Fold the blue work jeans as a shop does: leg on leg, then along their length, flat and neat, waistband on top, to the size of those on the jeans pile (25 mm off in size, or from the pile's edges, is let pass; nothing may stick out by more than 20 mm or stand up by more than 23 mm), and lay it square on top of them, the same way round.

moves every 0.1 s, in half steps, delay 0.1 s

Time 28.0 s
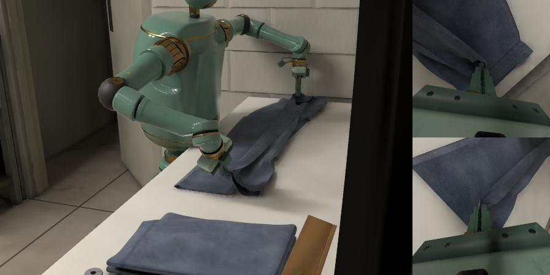C519 R507661630523578558559441555004e430597624 L598665839494599486504515599005e540587878

R500500500e493546514
Re494550516
R500500500e500550515
Re501556519
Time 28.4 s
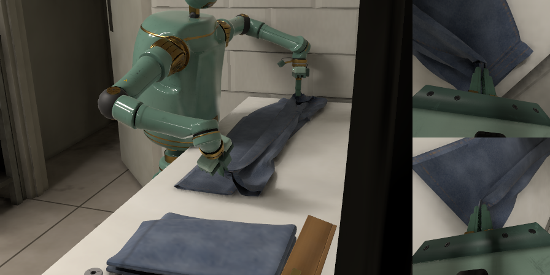C519 R507661629524578558559441555004e429608628 L598665839494599486504515599005e540587878

R500500500e503560523
Re507558523
Re511554521
R500498500e515550520
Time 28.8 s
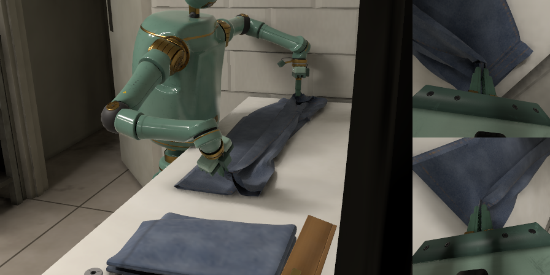C519 R507661629524578558559441555004e430621633 L598665839494599486504515599005e540587878

R502492499501500502500e511528511 L501496502500498500500
R502484499501502502500 L503490501500496500500
R505470496502504504500 L505480502501494502500
R510456492502506504500 L509470501501492502500
